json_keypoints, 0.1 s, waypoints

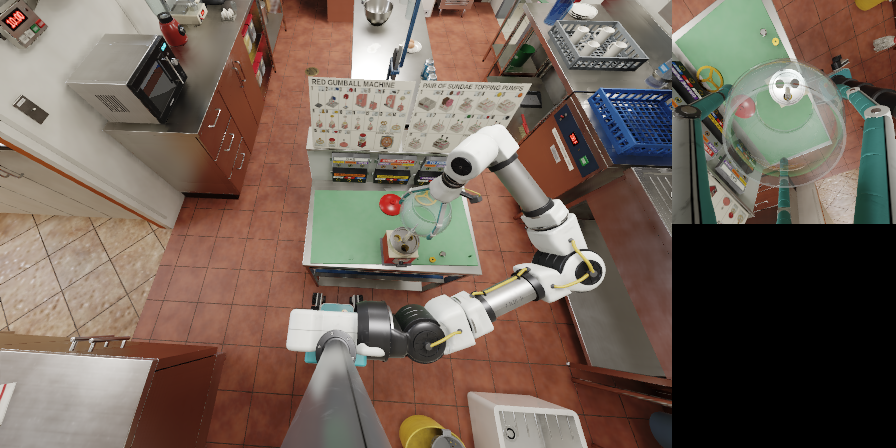R 394 -291 1332, 2 -1 -100, -55 84 -2, 162, tips 0 -88 200, 76 44 200, -75 44 200. Base. Camera 33 -8 2026, 40 3 -92, 6 -100 -1
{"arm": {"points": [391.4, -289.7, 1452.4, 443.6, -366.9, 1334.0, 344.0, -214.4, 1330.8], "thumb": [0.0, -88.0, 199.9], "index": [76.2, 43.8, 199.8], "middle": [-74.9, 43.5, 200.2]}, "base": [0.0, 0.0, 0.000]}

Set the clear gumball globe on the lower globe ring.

{"arm": {"points": [379.7, -292.0, 1343.7, 427.1, -365.0, 1226.1, 341.0, -221.7, 1221.4], "thumb": [0.0, -69.9, 203.6], "index": [52.0, 28.2, 203.9], "middle": [-51.3, 29.4, 204.2]}, "base": [-0.1, 0.1, 0.000]}
